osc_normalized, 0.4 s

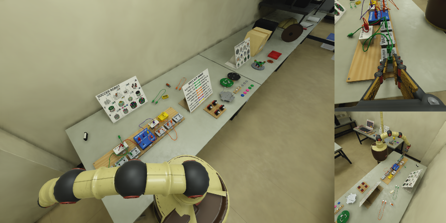R 484 345 79, -6 -78 -62, -100 8 0, 15. Base. Camera 32 149 1076, 44 -42 -79, -69 -72 1

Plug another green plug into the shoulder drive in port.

[-0.002, -0.002, 0.002, 0.000, 0.000, 0.000, 0.53, 0.000, 0.000, 0.000]
